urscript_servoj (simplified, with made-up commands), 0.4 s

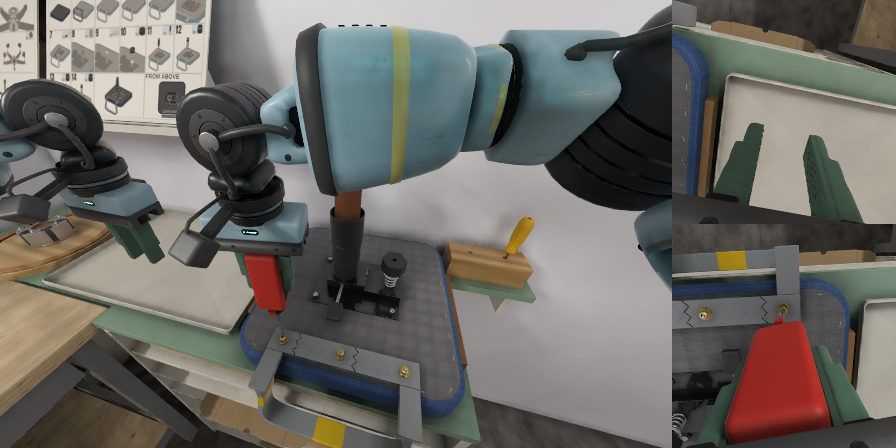R joints 144 -2 -99 86 -59 82 -93, 405 94 233, 2 2 -100, 7 100 3, 42. L joints 144 57 -105 104 -71 98 -149, 463 318 234, -1 1 -100, 26 96 1, 32. Torso joints 438. Base. Head 0 35. Camera 184 0 486, 82 0 -57, 0 -100 0
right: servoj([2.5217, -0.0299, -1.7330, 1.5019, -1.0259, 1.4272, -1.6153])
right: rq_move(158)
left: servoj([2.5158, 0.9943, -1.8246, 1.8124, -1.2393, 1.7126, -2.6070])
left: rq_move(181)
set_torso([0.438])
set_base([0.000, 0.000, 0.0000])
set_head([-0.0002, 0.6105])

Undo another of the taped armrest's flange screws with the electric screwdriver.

right: servoj([2.5587, -0.0144, -1.7376, 1.5139, -0.9928, 1.4317, -1.6263])
right: rq_move(181)
left: servoj([2.5191, 0.9947, -1.8231, 1.8151, -1.2378, 1.7146, -2.6041])
set_head([-0.0018, 0.6115])
